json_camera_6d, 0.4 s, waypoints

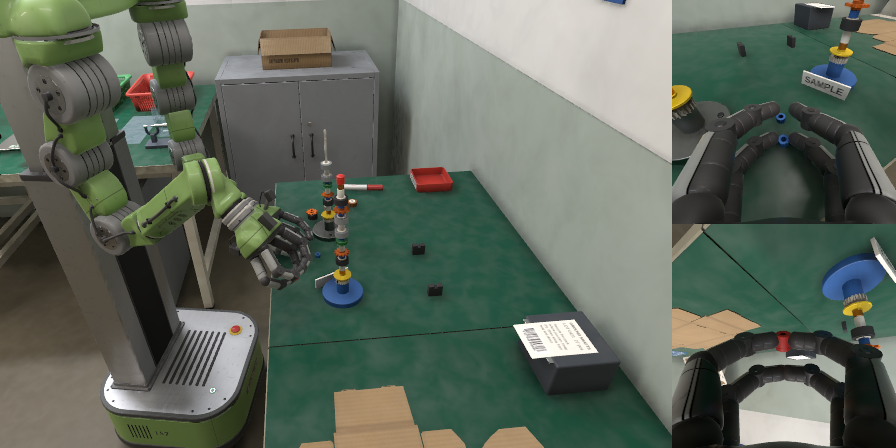R -67 100 859, 70 71 12, 39 -52 76, 7, tips 19 -11 130, 18 12 130, -18 5 129, -18 -5 130. L -79 49 1106, 85 51 -12, -41 51 -76, 8, tips 18 12 147, 18 -12 146, -18 -13 147, -18 13 147. Base. Camera 678, -2 -84 -55
{"right": {"position": [-0.067, 0.100, 0.859], "rotation": [-0.599, 0.485, 0.637, 0.392, -0.515, 0.762], "gripper": 0.007, "thumb": [0.019, -0.011, 0.130], "index": [0.018, 0.012, 0.130], "middle": [-0.018, 0.005, 0.129], "ring": [-0.018, -0.005, 0.130]}, "left": {"position": [-0.079, 0.049, 1.106], "rotation": [0.323, -0.695, -0.642, -0.412, 0.508, -0.757], "gripper": 0.008, "thumb": [0.018, 0.012, 0.147], "index": [0.018, -0.012, 0.146], "middle": [-0.018, -0.013, 0.147], "ring": [-0.018, 0.013, 0.147]}, "base": [0.000, 0.000, 0.000]}

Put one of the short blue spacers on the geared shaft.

{"right": {"position": [-0.067, 0.100, 0.859], "rotation": [-0.599, 0.486, 0.636, 0.392, -0.515, 0.762], "gripper": 0.000, "thumb": [0.018, 0.005, 0.120], "index": [0.021, -0.014, 0.109], "middle": [-0.018, -0.019, 0.110], "ring": [-0.018, 0.019, 0.111]}, "left": {"position": [-0.073, -0.017, 1.073], "rotation": [0.318, -0.704, -0.636, -0.393, 0.512, -0.764], "gripper": 0.008, "thumb": [0.018, 0.012, 0.147], "index": [0.018, -0.012, 0.147], "middle": [-0.018, -0.011, 0.146], "ring": [-0.018, 0.012, 0.147]}, "base": [0.000, 0.000, 0.000]}
